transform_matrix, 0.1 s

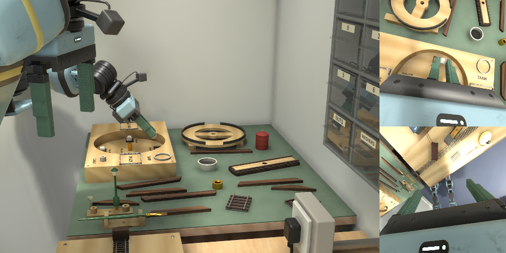R 421 -95 1119, 0 0 -100, 0 -100 0, 110. L 317 544 875, 58 25 -77, 38 -92 0, 15. Base. Camera 756 -687 1316, -24 92 -31, 97 25 0
right matrix: 1.000 0.000 0.000 0.421 0.000 -1.000 0.001 -0.095 0.000 -0.001 -1.000 1.119; gripper: 0.110
left matrix: 0.716 0.384 0.583 0.317 0.294 -0.924 0.246 0.544 0.633 -0.004 -0.774 0.875; gripper: 0.015
base: 0.000 0.000 0.000

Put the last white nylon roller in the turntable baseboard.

right matrix: 1.000 0.000 -0.001 0.422 0.000 -1.000 0.000 -0.095 -0.001 0.000 -1.000 1.119
left matrix: 0.665 0.384 0.641 0.318 0.275 -0.923 0.268 0.557 0.695 -0.001 -0.719 0.864; gripper: 0.011
